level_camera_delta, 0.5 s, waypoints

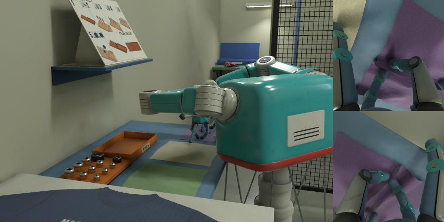R 222 478 1737, 0 100 0, 81 0 -58, 2, tips 0 -7 120, 79 0 120, 0 8 120, -80 0 120. L 155 478 1561, 1 100 0, -82 1 58, 4, tips 0 11 120, 89 0 115, 0 -6 119, -88 0 115. Base. Camera 488, 0 22 98, 100 1 0

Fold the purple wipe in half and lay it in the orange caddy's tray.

R500503500500500500503t500499501i516500489m500500500r486500491 L501502500500500500496t500494498i497500502m500508496r502500501 B500500500
